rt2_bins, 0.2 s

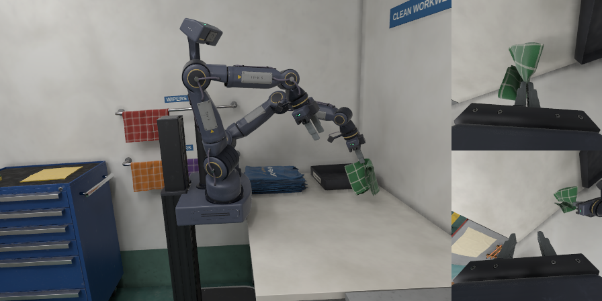R 420 -235 1220, 48 5 -87, 50 80 32, 45. L 688 17 1037, 41 1 -91, 39 90 18, 3. Base. Camera 120 -1312 1420, -3 97 -22, 100 2 -7

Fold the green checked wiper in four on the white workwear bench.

0 128 128 128 128 128 128 150 128 128 128 128 128 128 254 128 128 128
